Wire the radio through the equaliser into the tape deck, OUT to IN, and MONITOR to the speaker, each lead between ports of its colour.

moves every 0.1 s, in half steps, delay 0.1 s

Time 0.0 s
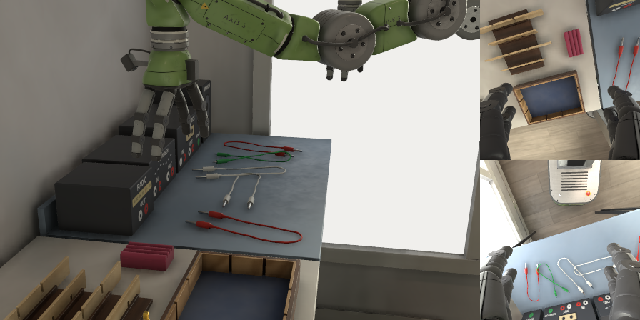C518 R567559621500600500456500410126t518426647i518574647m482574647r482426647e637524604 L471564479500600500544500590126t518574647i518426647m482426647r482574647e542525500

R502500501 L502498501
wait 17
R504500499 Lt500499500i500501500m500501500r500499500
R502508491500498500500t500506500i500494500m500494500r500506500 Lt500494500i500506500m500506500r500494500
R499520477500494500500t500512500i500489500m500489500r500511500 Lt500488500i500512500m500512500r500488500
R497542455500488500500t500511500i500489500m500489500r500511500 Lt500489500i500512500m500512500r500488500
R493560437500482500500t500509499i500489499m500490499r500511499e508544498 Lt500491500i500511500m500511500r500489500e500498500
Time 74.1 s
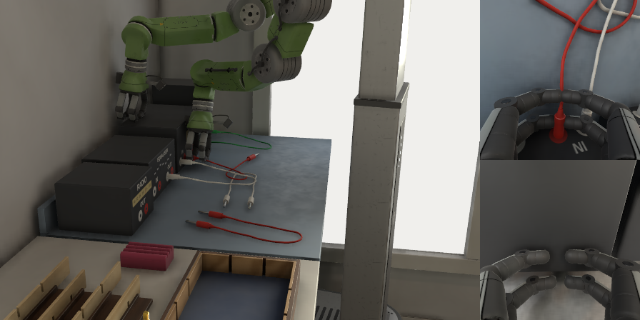C518 R421602654486599503483501401017t518481627i518514627m482513627r482487627e502527672 L468630645491595471488470405000t518507629i518497628m482488628r482511628e521551606

Rt500495503i500510504m500509503 Lt500515502i500480502m500490502r500510503
Rt500495504i500510504m500506502 L496502499t500512502i500481503m500490503r500511503
Rt500495504i500510504 Lt500504500i500492501m500494501
Rt500494504i500510504 Li500499500m500499500
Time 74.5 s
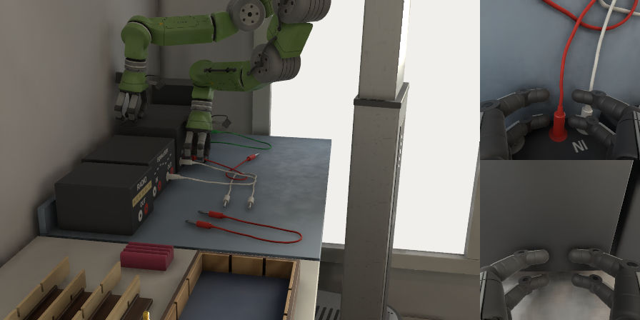C518 R420601653486599503483500401024t519479628i518519628m482523630r482477631e502527672 L468630645491595471488470405029t518522631i518478631m482479631r482520630e521551606

R506506501t500494504i500510504 L502498498m500501500
R506496501t500494504i500509504 L506484501t500499500i500502500r500504502
R504476501t500494504i500509504 L514470508502504498500
R502434502 L525460514504526497500r500499500
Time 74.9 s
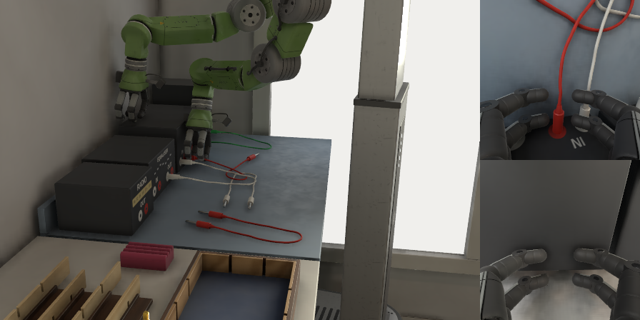C518 R421601653486599503483500401032t519477631i518525630m482523631r482477631e503527672 L468629645491595471488470405027t518522630i518478630m482479631r482523631e521551606

R502392500t500501499i500498500 L538460518508548497500r500497499
R504374499t500503498i500494498 L554470517509568494500
R506378499t500506498i500501498m500498500r500502500 L560480516511584492500
R504408499i500497499 L561484514510590490500
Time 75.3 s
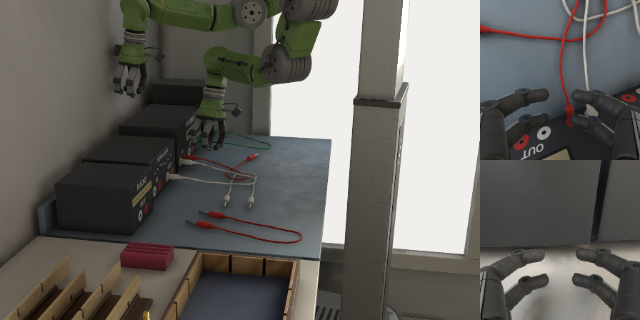C518 R421579653485599502483500401035t519475631i518526632m482523631r482477631e504525672 L477621649485597481451476416026t518521630i518479631m482479631r482522631e527551599

R502444500t500500499i500498499m500499499r500501499 L559486514508590488500
R500474502t500502498i500490497m500493497r500507497 L557486514506588487500
R500490502500500500500t500501500i500498500m500499500r500501500e496496501 L557488514503588485500e515484469
Rt500501500i500498500m500498500r500502500e500498500 L558486516503590485500e505490485
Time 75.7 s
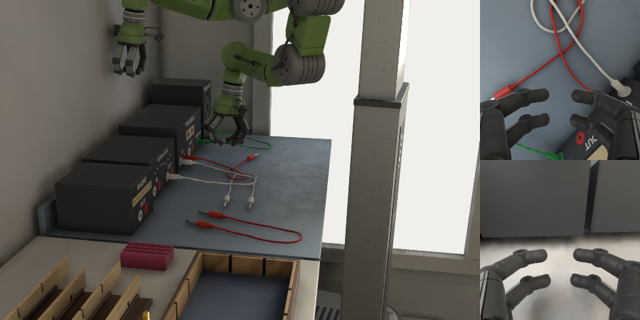C518 R421569653486599503483500401030t519478630i518524630m482521630r482480630e503521672 L487618652485599494412484456026t518521630i518479631m482479631r482521631e534549589

R504498501t500506498i500492497m500492497r500508497 L560486516499590484500
Rt500500501i500499501m500502501r500498501 L557486514498584486500
Rt500499501i500500501 L551488513498574488500
L536492510496556491500
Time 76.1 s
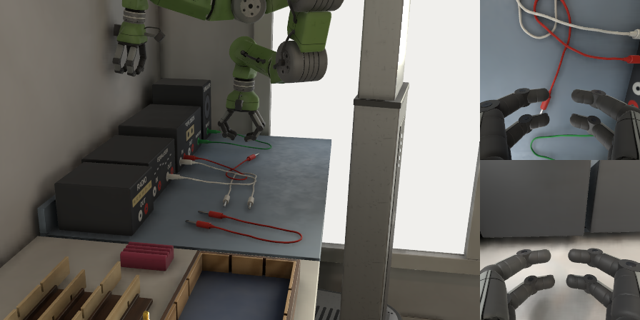C518 R421569653485599503483500401021t519481630i518519629m482517629r482484629e503521672 L501615656496600501403496525026t518521630i518479631m482479631r482521631e535547585

L523496506497534494500
L511498504499516496500
hold
L502498500500500500500
